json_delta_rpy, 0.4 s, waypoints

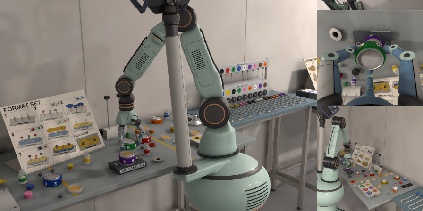R 233 245 958, 0 -1 -100, 51 86 -1, 65, tips 0 -41 146, 36 20 146, -35 20 146. Base. Camera -1051 988 1539, 79 -55 -27, -58 -81 -2

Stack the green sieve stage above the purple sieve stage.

{"arm": {"position": {"x": -1.4, "y": 8.5, "z": 0.1}, "rotation": {"roll": 0.5, "pitch": 0.1, "yaw": -0.5}, "grip": 0.36, "thumb": {"thumb_x": 0.0, "thumb_y": 14.6, "thumb_z": -3.6}, "index": {"index_x": -19.9, "index_y": -10.9, "index_z": -5.8}, "middle": {"middle_x": 19.8, "middle_y": -10.9, "middle_z": -5.8}}, "base": {"forward": -0.1, "left": 0.2, "turn_left": 0.0}}
